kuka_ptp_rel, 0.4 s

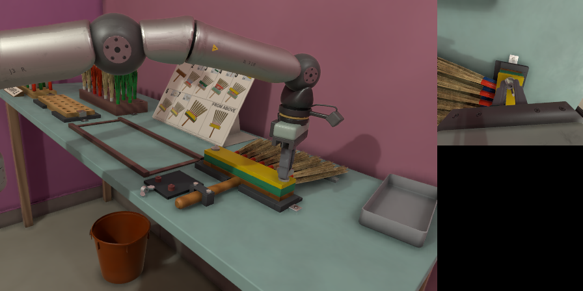R joints -9 71 5 30 -5 79 48, 761 129 78, 0 0 -100, -59 -81 0, 15. Torso joints 534. Camera 513 -521 373, 13 93 -34, 99 -11 8

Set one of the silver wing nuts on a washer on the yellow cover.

PTP_REL {A1 -1.16, A2 -0.44, A3 -4.80, A4 0.72, A5 5.01, A6 -0.61, A7 35.77}
GRIP(0.0)
